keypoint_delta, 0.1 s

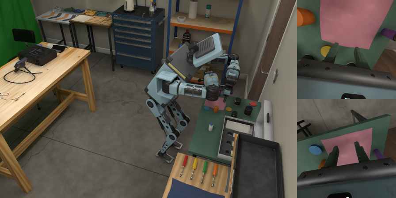R 530 1312 1660, 14 99 -5, 38 -1 92, 45. L 664 1314 1600, -2 100 1, 39 0 92, 45. Base. Camera 2192, 0 63 77, 100 0 0

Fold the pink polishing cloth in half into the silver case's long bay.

R500525501499501500499501500 L500526500500499500500499499 B500500500
